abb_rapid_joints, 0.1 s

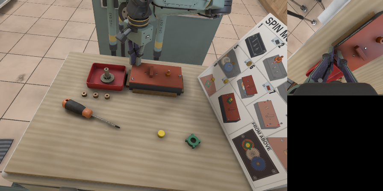R joints -84 104 59 133 58 102 -20, 512 66 79, 0 0 -100, 59 81 0, 7. Torso joints 563. Base. Camera 1032 135 516, -63 -3 -78, -14 99 7
MoveAbsJ [-83.7,103.8,59.2,133.0,58.4,101.7,-20.5], vmax, fine, tool0;
g_MoveTo 7.5;
Set_torso [563.0];
Set_base [0.0,0.0,0.0];

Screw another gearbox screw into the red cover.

MoveAbsJ [-83.5,103.4,59.2,132.6,58.8,102.2,11.1], vmax, fine, tool0;
g_MoveTo 0.0;
